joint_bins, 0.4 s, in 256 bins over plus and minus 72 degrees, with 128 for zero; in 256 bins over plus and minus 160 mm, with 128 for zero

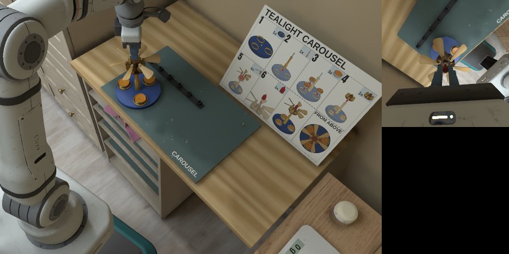R joints -10 11 105 0 64 63, 517 84 196, 0 0 -100, -80 -60 0, 14. Torso joints 432. Camera 3 -402 938, 46 25 -85, 56 -83 7

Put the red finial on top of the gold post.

128 129 130 128 125 128 0 128
